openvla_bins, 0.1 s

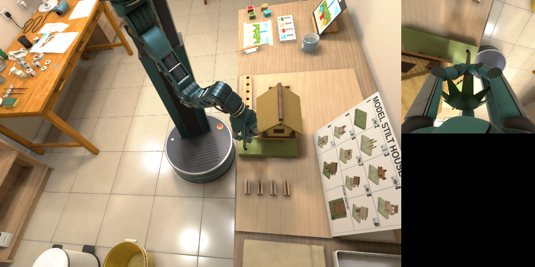R 172 7 931, 20 51 84, -90 -24 36, 5, tips 0 -11 152, 7 4 151, -12 7 151. Base. Camera 975, -20 -51 -83

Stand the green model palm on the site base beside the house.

128 128 128 128 128 128 0 128 126 129 131 130 130 126 130 130 128 128 128
